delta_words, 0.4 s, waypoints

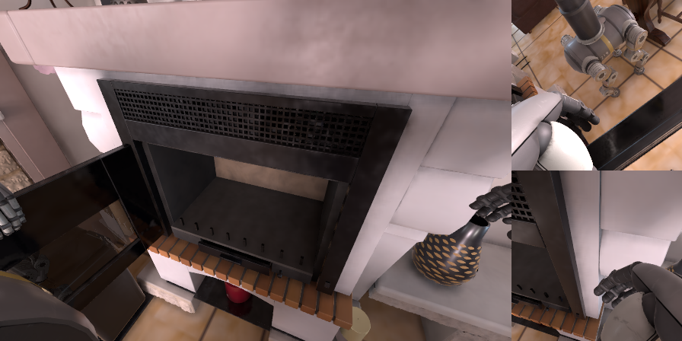R 337 214 196, -61 79 2, 40 29 87, 68, tips 13 -1 105, 18 79 105, 3 80 106, -11 80 102, -23 77 91. L -581 344 303, -37 93 6, -84 -36 41, 69, tips 13 2 105, 18 -80 106, 4 -80 105, -10 -81 102, -24 -81 89. Camera 1374, 0 56 83, 100 0 0

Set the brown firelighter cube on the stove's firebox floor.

R left 1 up 37 near 2 tipaway 0 open 1t500500500i500500500m500500500r500500500l499503498 L left 1 up 35 near 1 tipaway 0 close 1t500500500i500500501m500500500r500500500l500500500
